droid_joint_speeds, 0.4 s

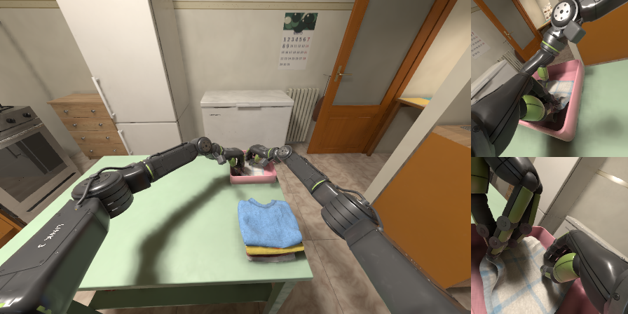R joints 68 10 -54 33 97 -34 -44, 745 -52 827, 29 37 -89, 72 53 45, 13, tips 16 33 125, 21 61 125, 4 60 126, -12 62 122, -27 63 110. L joints 80 19 -84 58 108 -39 -26, 647 -7 855, 6 -30 -95, -59 76 -27, 0, tips 13 -47 122, 22 -51 126, 2 -52 128, -13 -48 122, -28 -49 109. Torso joints 324. Base. Camera 111 2 1308, 81 2 -58, 2 -100 0

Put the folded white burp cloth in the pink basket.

[0.03, -0.03, 0.04, -0.11, 0.04, -0.04, -0.11, 0.84, -0.004, -0.001, -0.001, 0.000, 0.000, 0.000, 0.000, 0.000, 0.000, 0.000, 0.000, 0.000, 0.000, 0.000, 0.000, 0.03, -0.05, -0.07, -0.02, -0.08, 0.01, 0.10, 1.00, 0.000, 0.000, 0.000, 0.000, 0.000, 0.000, 0.000, 0.000, 0.000, 0.000, 0.000, 0.000, 0.000, 0.000, 0.000, 0.000, 0.000, 0.000, 0.000]
